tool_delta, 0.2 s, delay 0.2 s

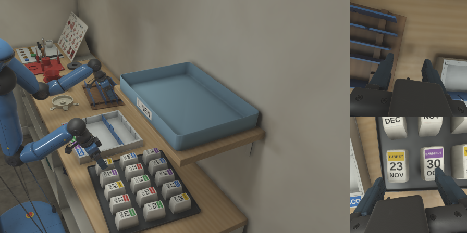R -281 1032 1221, 34 92 20, 50 0 -87, 94. L -327 1040 1830, 34 93 16, 44 -1 -90, 55. Base. Camera 1141, 3 54 84, 100 -6 0

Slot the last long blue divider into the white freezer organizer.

R500500500 L527401512500504503500
